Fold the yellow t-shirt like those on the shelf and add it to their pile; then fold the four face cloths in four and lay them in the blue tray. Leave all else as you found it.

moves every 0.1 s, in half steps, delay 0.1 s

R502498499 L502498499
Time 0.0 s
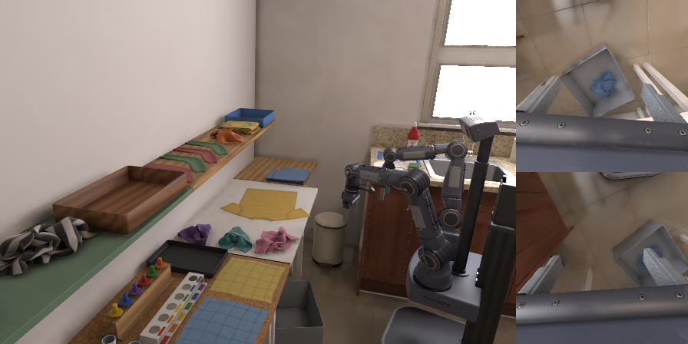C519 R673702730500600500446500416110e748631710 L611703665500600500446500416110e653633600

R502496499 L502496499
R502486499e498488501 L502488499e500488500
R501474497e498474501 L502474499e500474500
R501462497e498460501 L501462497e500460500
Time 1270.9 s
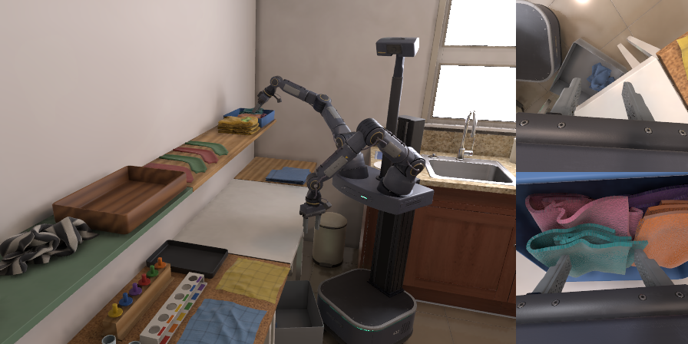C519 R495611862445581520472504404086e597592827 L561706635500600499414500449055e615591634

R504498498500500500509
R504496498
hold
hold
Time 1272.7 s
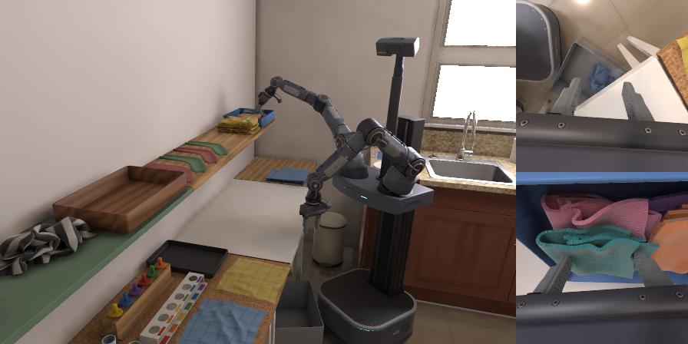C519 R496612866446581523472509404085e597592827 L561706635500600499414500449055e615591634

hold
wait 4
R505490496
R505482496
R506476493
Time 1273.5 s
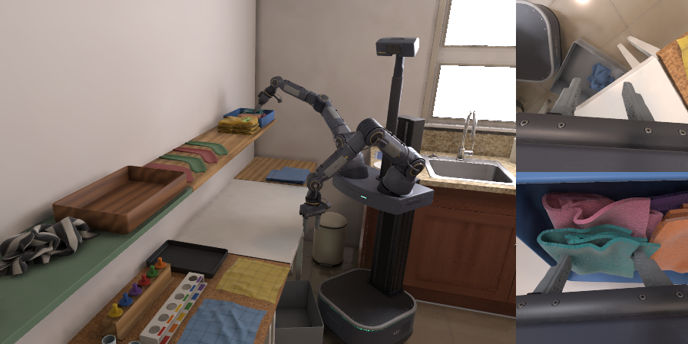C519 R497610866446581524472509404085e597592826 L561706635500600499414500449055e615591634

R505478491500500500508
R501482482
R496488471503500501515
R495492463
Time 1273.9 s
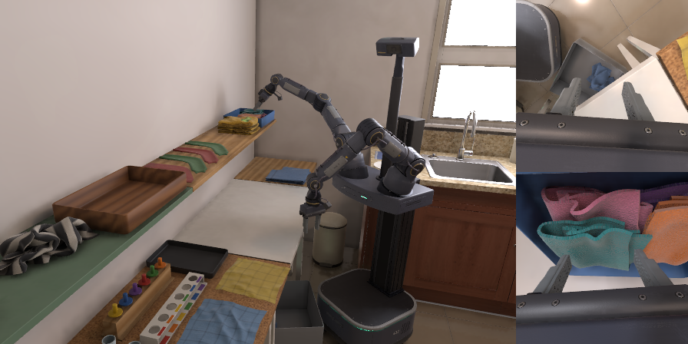C519 R496607862446580524472510404098e597590825 L561706635500600499414500449055e615591634

R498494464e502496499
R499494477
hold
hold
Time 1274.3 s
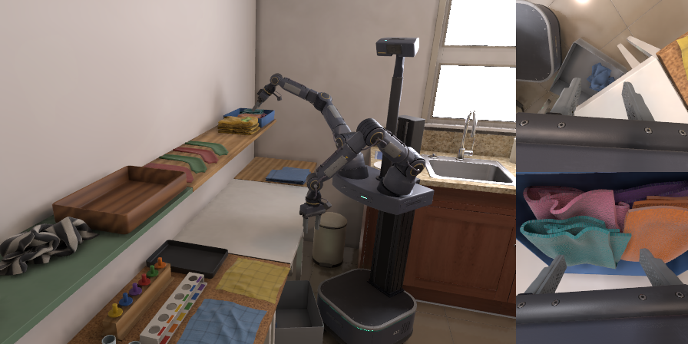C519 R495607858446580524472510405100e597589825 L561706635500600499414500449055e615591634

hold
R504508500
R505518502
R506526504
R507522506
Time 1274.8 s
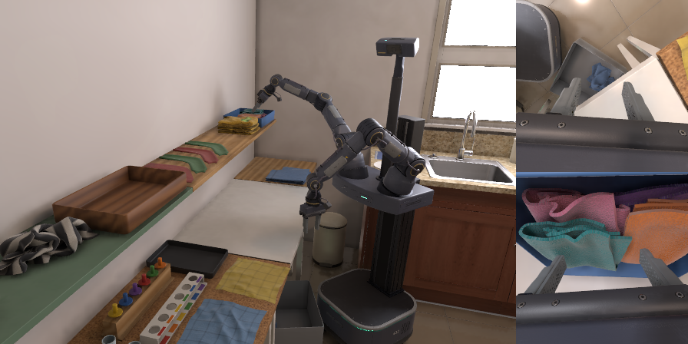C519 R495609858446580524472510404100e599590826 L561706635500600499414500449055e616591634

R508514508
R506504508
R507498510
R507498512
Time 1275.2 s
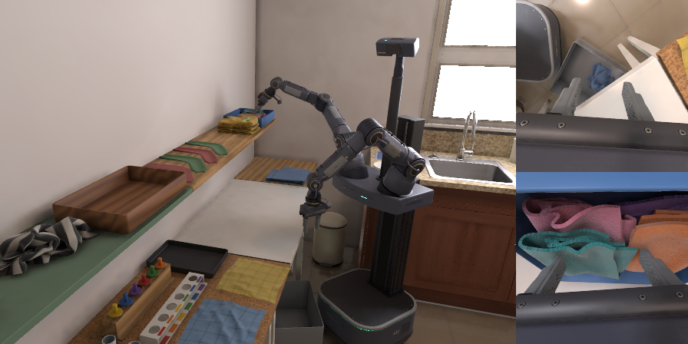C519 R496612860446580524472510404100e599591827 L561706635500600499414500449055e616591634

R507498512
R507498512
R507498510
R507498510
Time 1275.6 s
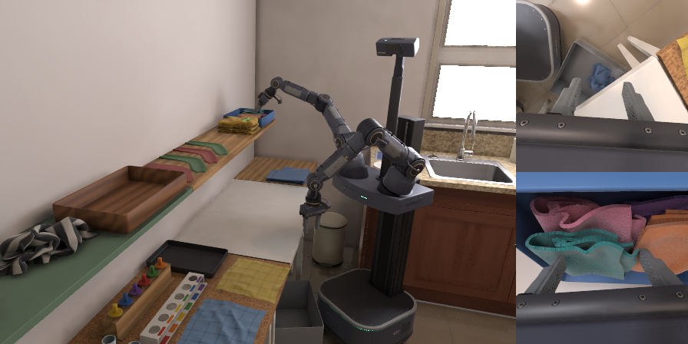C519 R497612863446580524472510404100e599592827 L561706635500600499414500449055e616591634

R507498512
R507498512
hold
hold
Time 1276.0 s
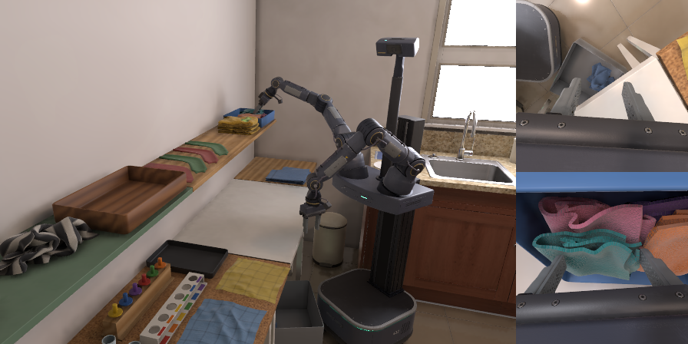C519 R497612865446580524472510404100e599592828 L561706635500600499414500449055e616591634

hold
hold
R505490496
R504484494
R505480491
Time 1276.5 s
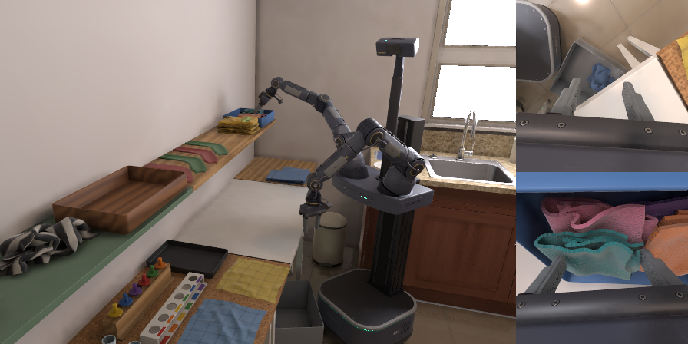C519 R497612865446580524472510404100e599592827 L561706635500600499414500449055e616591634

R506482489
R512474486496500502500
R516462482492500501500
R522454480490500502500
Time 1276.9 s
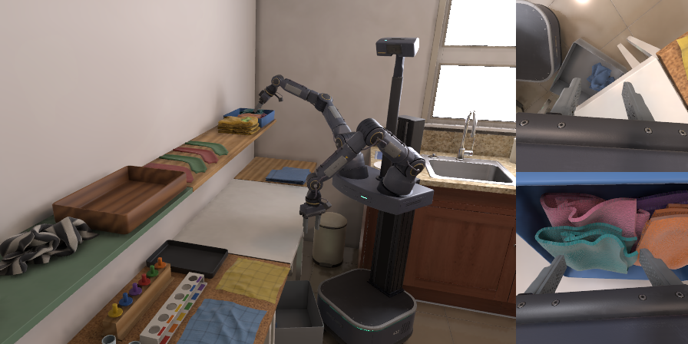C519 R499606862445581522472508404100e599590826 L561706635500600499414500449055e616591634

R520458481492500501500
R515474489494500502500
hold
hold
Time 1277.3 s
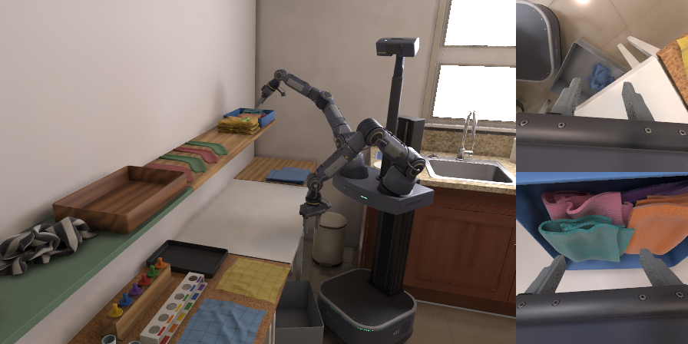C519 R501601860444581519472503404100e600587825 L561706635500600499414500449055e615591634

hold
R525474472497500499506 L502500499500500500508
R548448445496500495510 L502500499500500500515
R563434429495500493500 L504498498
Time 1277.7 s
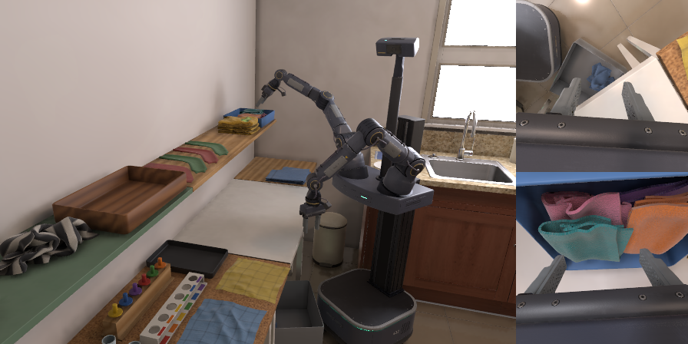C519 R504598857445581518472502404100e604584823 L561706635500600499414500449055e615591634

R562438430493500494500 L504498498501500502523
R554454427493498494500e538468482
R546470424498496494500e536476487 L502498499500500500508
R541478422498494494500
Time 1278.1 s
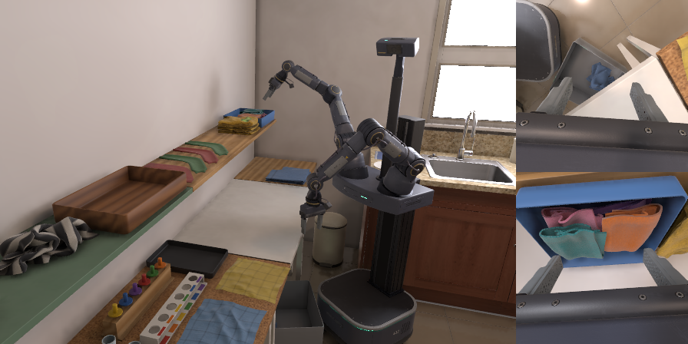C519 R515587842448584514473500404110e613576819 L561706635500600500414500449085e616591634

R542480419498494494500 L502500499500500500508
R542478419498494494500
R543480418 L503498501500500500508
R542478421498496496500e520490491
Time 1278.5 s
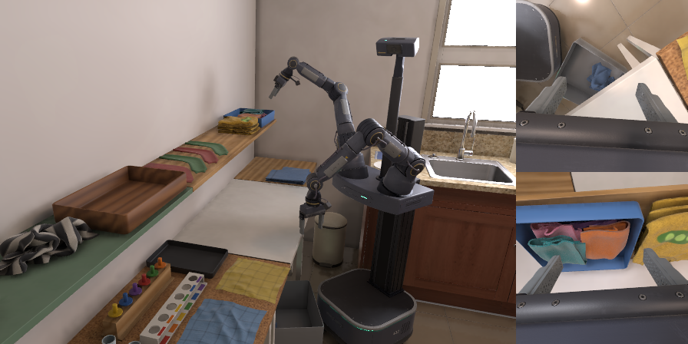C519 R523583823451586512476500403110e620572816 L561706635500600500414500449102e615591634

R542480421498494494500e512492493 L502498499500500500508
R542478419498494494500e508492492
R539480424499494494500e507492491
R527486451
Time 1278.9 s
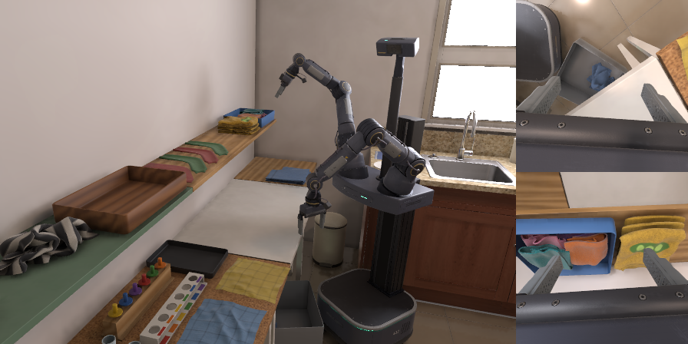C519 R530579809453588510479500402110e622571814 L561706635501600500414500449110e615591634

R513494479
hold
hold
hold
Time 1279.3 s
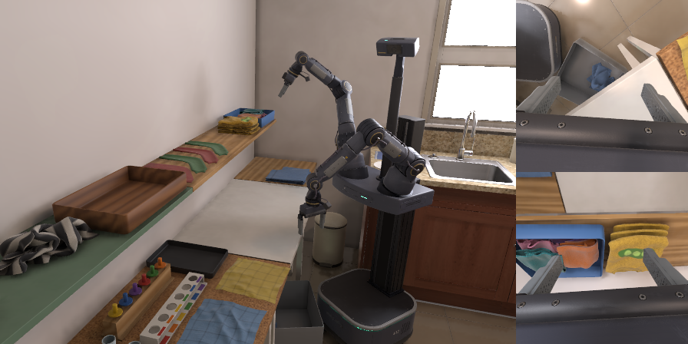C519 R532578805454588509481500402110e622570814 L561706635501600500414500449110e615591634

hold
hold
hold
hold
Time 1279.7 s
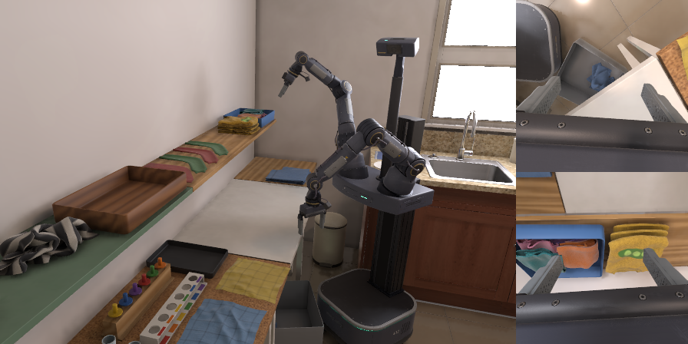C519 R532578805454588509481500402110e622570814 L561706635500600500414500449110e615591634

hold
hold
hold
hold
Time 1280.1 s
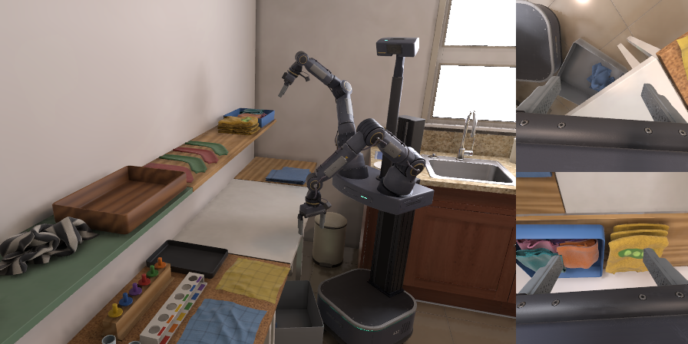C519 R532578805454588509481500402110e622570814 L561706635501600500414500449110e615591634

done
